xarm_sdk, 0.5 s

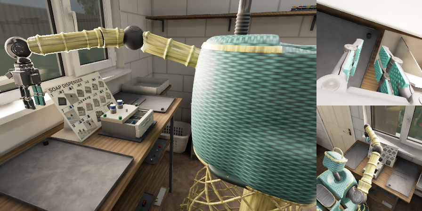R 831 302 1113, -1 0 -100, 11 -99 0, 36. Base. Camera 13 737 1397, 41 -83 -37, -90 -44 -1
arm.set_servo_cartesian([831.3, 301.9, 1113.5, 179.8, 0.5, 6.5])
arm.set_gripper_position(276)
base.move(0.0, 0.0, 0.0)

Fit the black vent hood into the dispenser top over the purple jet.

arm.set_servo_cartesian([831.6, 301.9, 1096.2, 179.9, 0.2, 6.5])
base.move(0.1, 0.0, 0.0)
